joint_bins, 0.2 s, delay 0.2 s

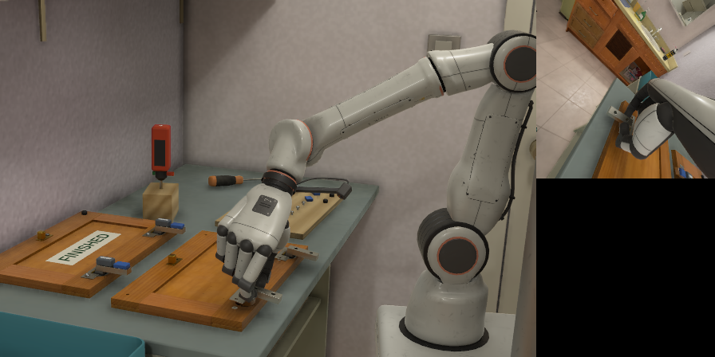R joints -3 -19 138 32 57 -121, 420 145 833, 19 -2 -98, 24 97 3, 3, tips 25 49 154, 26 83 156, 9 64 89, -14 61 80, -31 59 72. Torso joints 317. Camera 274 1383 1391, 10 -96 -26, -99 -11 3

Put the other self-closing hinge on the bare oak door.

127 129 127 125 130 131 0 128 128 128 128 128 128 128 128 128 128 128 128 128 128 128 128
